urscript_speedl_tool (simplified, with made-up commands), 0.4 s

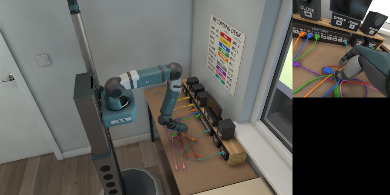R 156 1170 1122, 8 91 40, 98 0 -22, 16, tips 15 25 124, 15 69 126, 6 43 75. Base. Camera 1219, -5 60 80, 100 9 0

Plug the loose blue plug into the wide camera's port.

speedl(in_tool([0.006, -0.003, 0.008, 0.01, 0.00, -0.02]), a=5)
rq_move(210)
set_thumb([0.000, 0.000, 0.000])
set_index([0.002, -0.003, 0.000])
set_middle([0.000, 0.000, 0.000])
set_base([0.000, 0.000, 0.000])
